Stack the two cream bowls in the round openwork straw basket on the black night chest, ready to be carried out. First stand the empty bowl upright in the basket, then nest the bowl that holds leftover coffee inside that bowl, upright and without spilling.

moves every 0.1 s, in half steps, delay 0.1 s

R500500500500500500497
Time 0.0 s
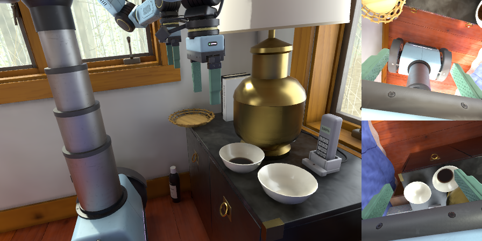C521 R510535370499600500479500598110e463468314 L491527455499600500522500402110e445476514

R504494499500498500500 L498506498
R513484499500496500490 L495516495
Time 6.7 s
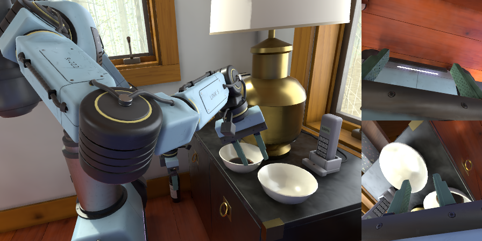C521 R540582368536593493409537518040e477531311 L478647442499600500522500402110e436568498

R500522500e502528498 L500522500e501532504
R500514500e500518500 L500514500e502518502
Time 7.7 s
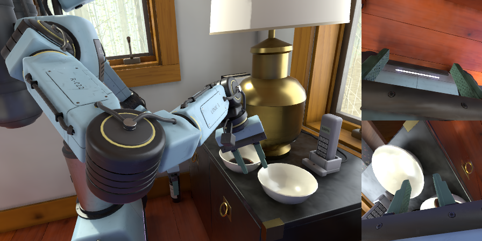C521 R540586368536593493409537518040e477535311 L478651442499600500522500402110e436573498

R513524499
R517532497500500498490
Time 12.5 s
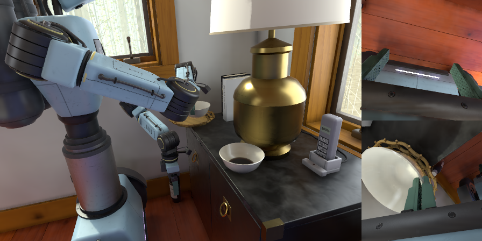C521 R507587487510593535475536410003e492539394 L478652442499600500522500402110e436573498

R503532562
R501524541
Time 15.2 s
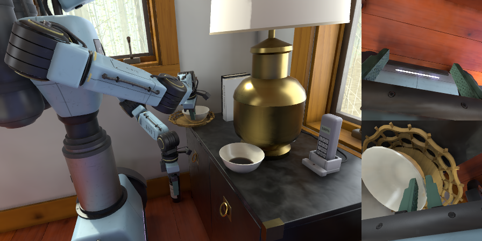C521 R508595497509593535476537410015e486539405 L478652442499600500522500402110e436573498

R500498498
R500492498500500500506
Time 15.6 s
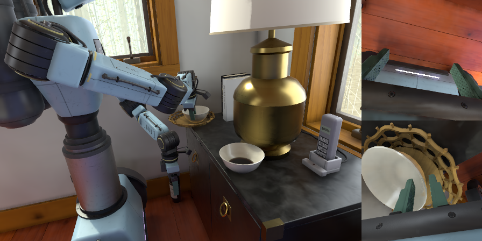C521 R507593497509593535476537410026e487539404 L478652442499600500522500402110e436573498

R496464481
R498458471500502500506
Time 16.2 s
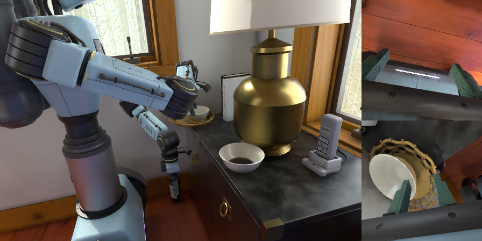C521 R509582479512593535471537412040e495540386 L478652442499600500522500402110e436573498

R520496388500524502500
R520500386500526500500
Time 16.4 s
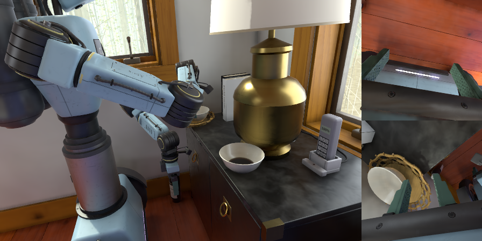C521 R511582467515593534463537415040e496541375 L478652442499600500522500402110e436573498

R520502388500528500500
R522502388500530502500
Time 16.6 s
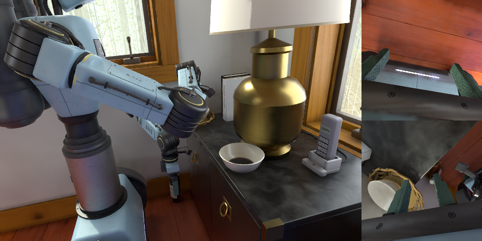C521 R513582455519593532455538419040e496543364 L478652442499600500522500402110e436573498

R522502388500532502500
R520504388498530500500
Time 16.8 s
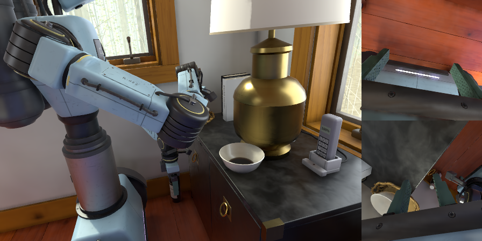C521 R515582443522593530445537425040e495543353 L478652442499600500522500402110e436573498

R520504388498528500500
R522504388500528500500
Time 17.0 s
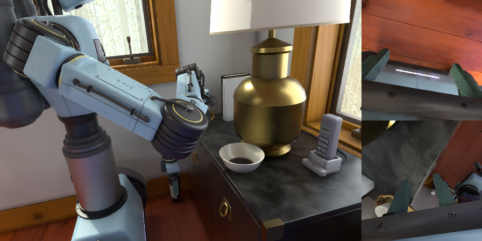C521 R517582431525593527438537431040e493543343 L478652442499600500522500402110e436573498

R522504388500526500500
R520504388500524502500
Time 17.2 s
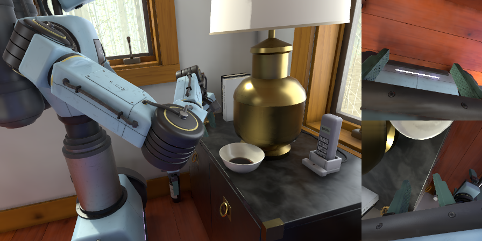C521 R519583419528593525431537438040e489542333 L478652442499600500522500402110e436573498

R520504390500520502500
R519504394500516500500
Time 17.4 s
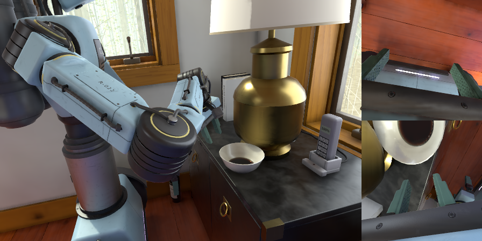C521 R521583407529593522426537444040e485539323 L478652442499600500522500402110e436573498

R516502407500510500500
R514502425
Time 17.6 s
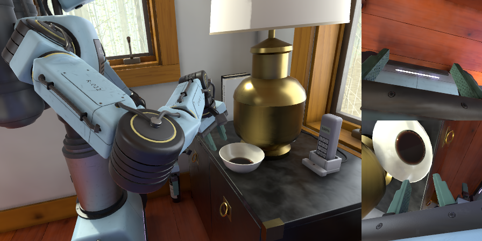C521 R523583397530593521424537447040e480536315 L478652442499600500522500402110e436573498

R510502451500502500500
R506500473
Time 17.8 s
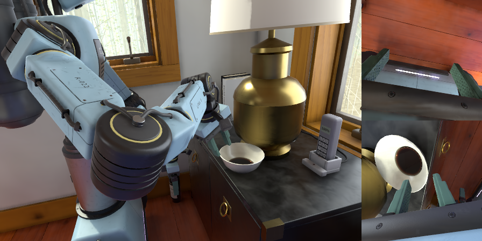C521 R524583391530593521423537447040e478534310 L478652442499600500522500402110e436573498

R503500488
hold
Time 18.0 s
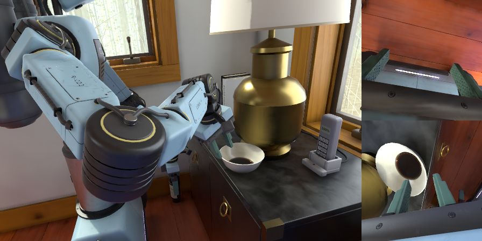C521 R524583389530593521423537448040e477533309 L478652442499600500522500402110e436573498

hold
R500508502
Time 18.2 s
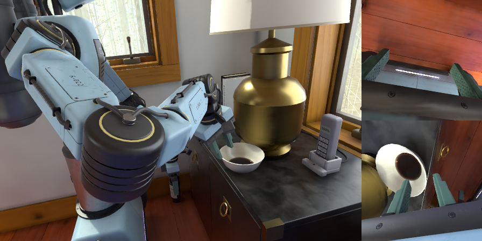C521 R525583389530593521423537448040e477533309 L478652442499600500522500402110e436573498

R501516504
R505526507498500500500
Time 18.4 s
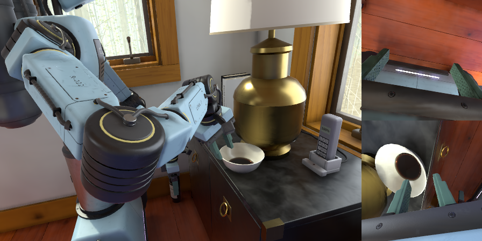C521 R525585390530593521423537448040e477534310 L478652442499600500522500402110e436573498

R509534508498500500490
R509534508
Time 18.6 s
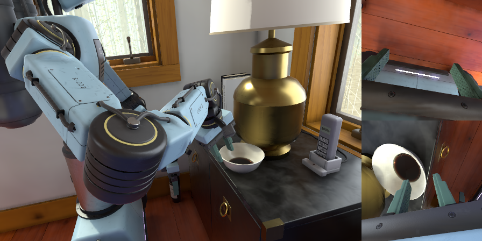C521 R525589390530593520423537447036e477536311 L478652442499600500522500402110e436573498

R509530506500500500486
R507524506
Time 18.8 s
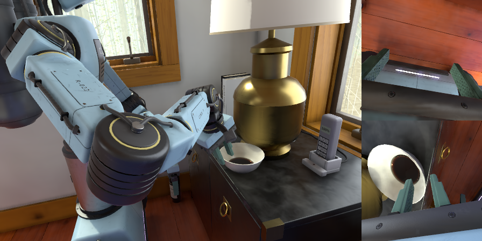C521 R526592391530593520423537447022e477537313 L478652442499600500522500402110e436573498

R505518503500500500493
R503512503
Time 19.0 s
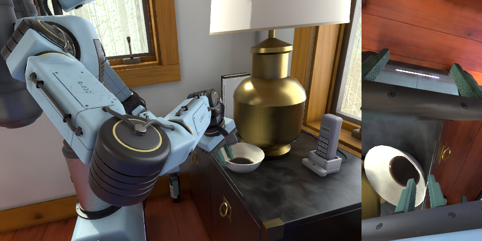C521 R527594392530593520423537447015e478538313 L478652442499600500522500402110e436573498

R503508503
hold
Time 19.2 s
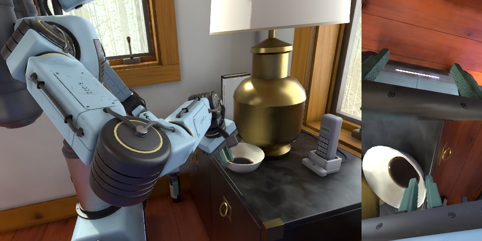C521 R527595392530593520423537447015e478539314 L478652442499600500522500402110e436573498

hold
R500500500500500500485
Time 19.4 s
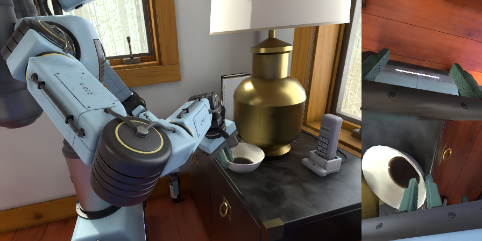C521 R527595392530593520423537447015e478539314 L478652442499600500522500402110e436573498

hold
hold
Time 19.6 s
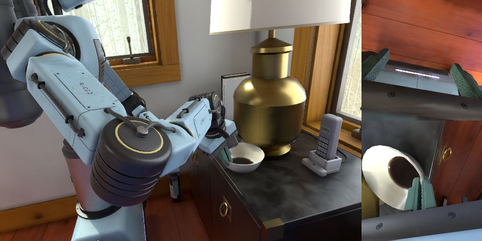C521 R527595392530593520423537447003e478539314 L478652442499600500522500402110e436573498

hold
hold
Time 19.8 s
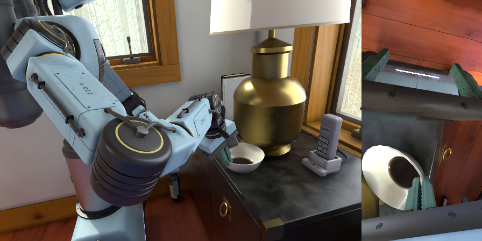C521 R527595392530593520423537447003e478539314 L478652442499600500522500402110e436573498

hold
R498496498
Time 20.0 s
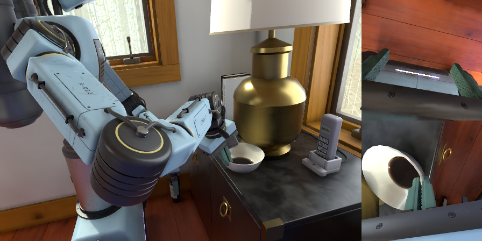C521 R527595392530593520423537447003e478539314 L478652442499600500522500402110e436573498

R497492497
R488488491
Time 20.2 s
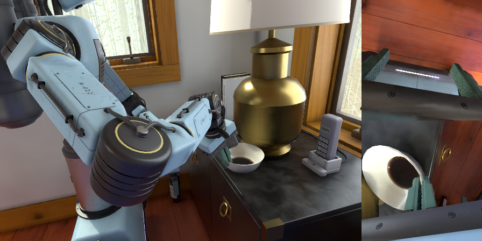C521 R527595392530593520423536447003e478538314 L478652442499600500522500402110e436573498

R475486484
R459482479500498498500
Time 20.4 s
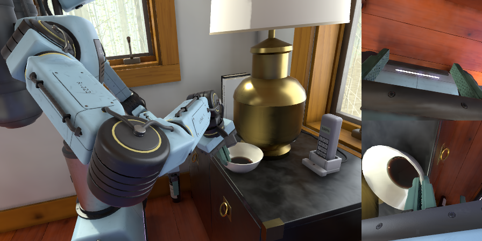C521 R524593390530593520423536447003e476537311 L478652442499600500522500402110e436573498

R450472477500496498500
R440464483500494500500
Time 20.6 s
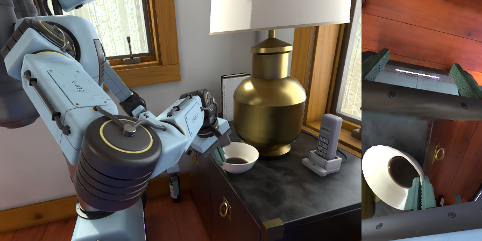C521 R519591388530593520424536446003e473535307 L478652442499600500522500402110e436573498

R436462492502492500500
R443464508502490500500
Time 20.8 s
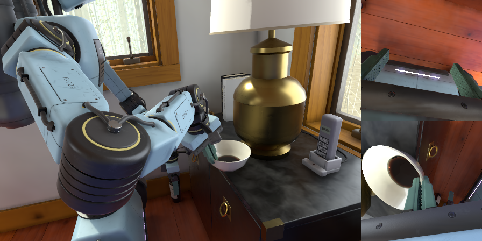C521 R512587387529593522426536444003e471532304 L478652442499600500522500402110e436573498

R454466523500490500500
R466470542500488500500
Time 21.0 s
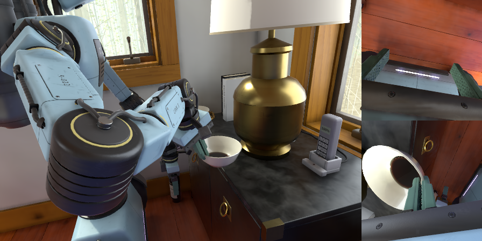C521 R507583389528593523428536441003e472532304 L478652442499600500522500402110e436573498

R477476560500484498500
R488480577500482498500
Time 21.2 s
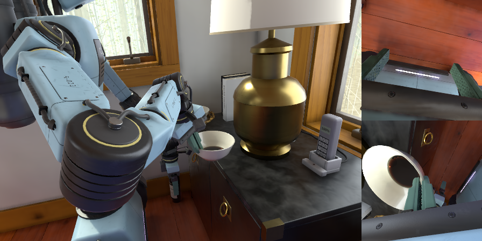C521 R504580395527593524431536437003e475534308 L478652442499600500522500402110e436573498

R497482589502480498500
R501484598502478498500
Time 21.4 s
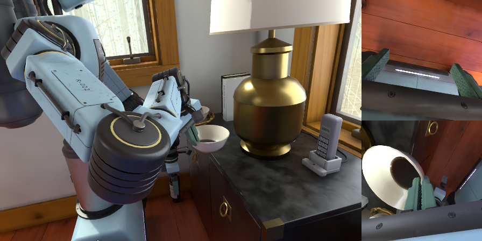C521 R504579404525593526436536432003e481538316 L478652442499600500522500402110e436573498

R503486601502478498500
R504484603500478498500
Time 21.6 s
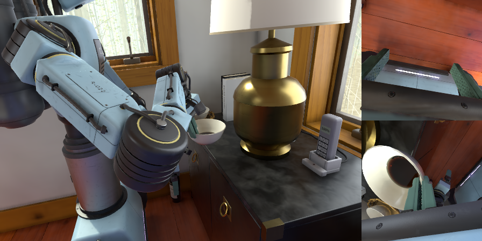C521 R504577415523593528442537427003e486541326 L478652442499600500522500402110e436573498

R505484601500476500500
R503482603502476500500
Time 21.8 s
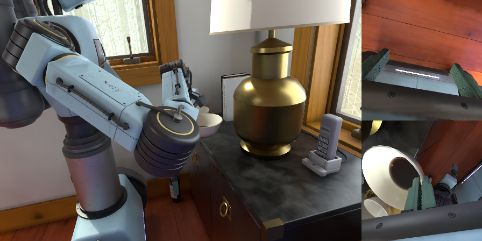C521 R505576426520593530449536422003e491542337 L478652442499600500522500402110e436573498

R503482601502478498500
R505482601502478498500
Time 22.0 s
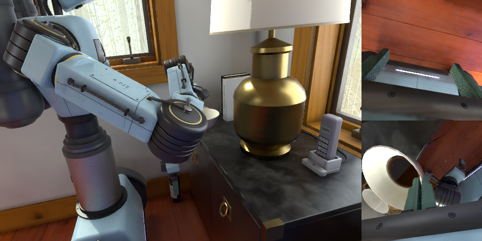C521 R505574437518593532455536418003e495542347 L478652442499600500522500402110e436573498

R505484601502478498500
R505488601502480498500
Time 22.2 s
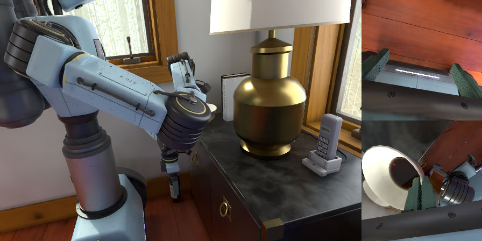C521 R506573448515593533463536415003e497540358 L478652442499600500522500402110e436573498

R505490601502482498500
R507492602502484498500
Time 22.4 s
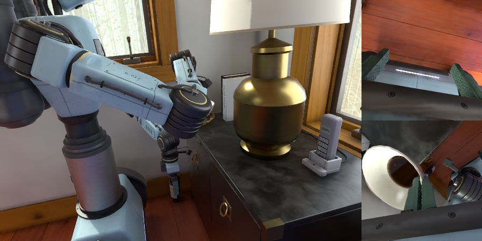C521 R506572459513593534469536412003e499539368 L478652442499600500522500402110e436573498

R507494602502484498500
R505500601502486498500
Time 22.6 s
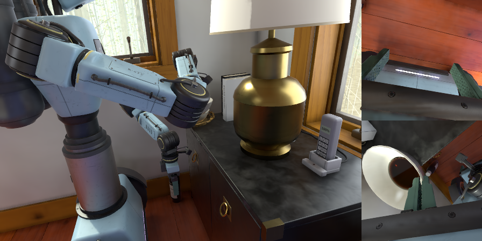C521 R507571470511593535474536410003e498536378 L478652442499600500522500402110e436573498

R504504597502488498500
R502512586502492500500
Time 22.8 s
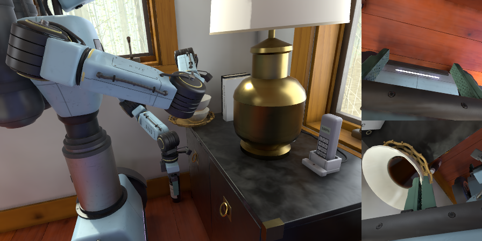C521 R507572481509593535479536409003e497534388 L478652442499600500522500402110e436573498

R503516572502494500500
R502518556
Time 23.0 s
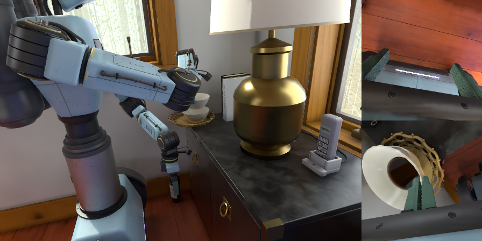C521 R508574489508593535481536409003e494533396 L478652442499600500522500402110e436573498

R501516543502498498500
R502514529
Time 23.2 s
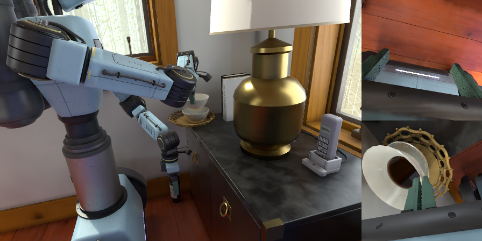C521 R508576494508593535482536409003e492532401 L478652442499600500522500402110e436573498

R501510516
hold
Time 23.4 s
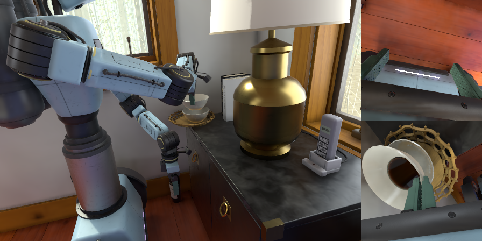C521 R508577496508593536482536409003e491532403 L478652442499600500522500402110e436573498

hold
hold
